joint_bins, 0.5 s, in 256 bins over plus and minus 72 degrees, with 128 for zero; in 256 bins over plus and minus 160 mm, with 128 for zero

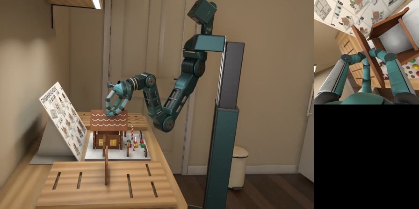R joints -50 28 130 -7 -80 -168, 419 393 182, 37 49 -79, -66 -46 -60, 3, tips 0 -6 153, 14 8 153, -6 4 152. Torso joints 605. Base. Camera 64 1557 513, 12 -97 -22, -99 -14 7

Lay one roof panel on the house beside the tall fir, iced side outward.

127 123 127 124 135 129 7 128 128 128 128 128 128 128 128 128 128 128 128 128
